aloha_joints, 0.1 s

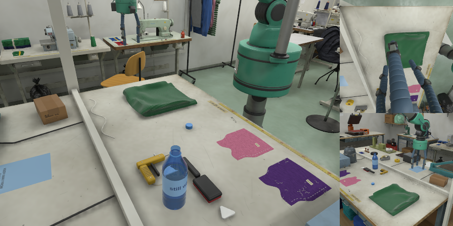R joints -26 27 13 86 0 54 30, 725 335 312, 0 -1 -100, -6 -100 1, 78. Torso joints 260. Camera 191 1449 595, 23 -83 -51, -96 -27 1
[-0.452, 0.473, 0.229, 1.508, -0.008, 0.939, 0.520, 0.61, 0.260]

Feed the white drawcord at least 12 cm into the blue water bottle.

[-0.499, 0.537, 0.233, 1.452, 0.001, 0.916, 0.597, 0.51, 0.260]
